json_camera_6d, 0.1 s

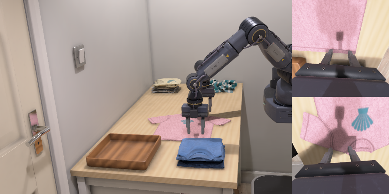R 301 65 1773, 8 95 29, -96 -1 29, 51. L 220 150 1507, 7 96 29, 96 1 -29, 50. Base. Camera 634, -8 -96 -28
{"right": {"position": [0.301, 0.065, 1.773], "rotation": [-0.277, 0.301, -0.913, -0.958, -0.007, 0.288], "gripper": 0.051}, "left": {"position": [0.220, 0.150, 1.507], "rotation": [0.277, -0.295, 0.914, 0.958, 0.012, -0.286], "gripper": 0.050}, "base": [0.000, 0.000, 0.000]}

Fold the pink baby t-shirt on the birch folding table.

{"right": {"position": [0.303, 0.073, 1.775], "rotation": [-0.277, 0.298, -0.913, -0.958, -0.008, 0.288], "gripper": 0.051}, "left": {"position": [0.221, 0.159, 1.507], "rotation": [0.277, -0.296, 0.914, 0.958, 0.012, -0.286], "gripper": 0.050}, "base": [0.000, 0.000, 0.001]}
